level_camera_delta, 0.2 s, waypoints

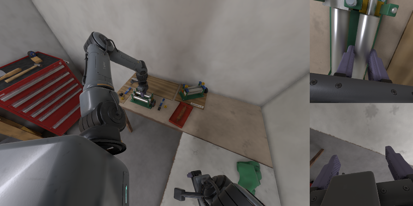R 154 511 -28, 0 100 0, 15 0 -99, 94. L -101 690 632, -1 100 0, 42 1 91, 29. Base. Head 82 52. Camera 754, 0 79 61, 100 0 0

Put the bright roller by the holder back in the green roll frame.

R500500500 L500500501500500500515 B500500500 E499500
